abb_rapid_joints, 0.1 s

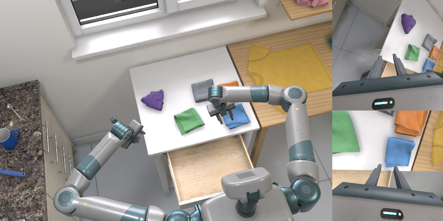R joints 90 23 -94 95 -94 99 72, 613 -128 867, -2 -24 -97, 0 -97 24, 46. L joints 98 68 -92 120 -92 70 88, 583 321 961, 34 -24 -91, 50 -77 40, 40. Torso joints 633. Base. Camera -280 254 2536, 52 -5 -85, -22 -97 -8
T_ROB_R: MoveAbsJ [90.0,22.8,-94.3,94.8,-94.0,99.3,72.1], vmax, fine, tool0;
T_ROB_R: g_MoveTo 46.2;
T_ROB_L: MoveAbsJ [98.5,68.4,-92.2,119.9,-91.7,69.5,87.8], vmax, fine, tool0;
T_ROB_L: g_MoveTo 39.6;
Set_torso [633.2];
Set_base [0.0,0.0,0.0];

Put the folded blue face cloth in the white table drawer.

T_ROB_R: MoveAbsJ [89.9,20.9,-95.4,87.9,-96.2,98.8,66.8], vmax, fine, tool0;
T_ROB_L: MoveAbsJ [98.5,68.4,-92.2,120.0,-91.7,69.5,87.8], vmax, fine, tool0;
Set_base [0.1,0.0,0.0];
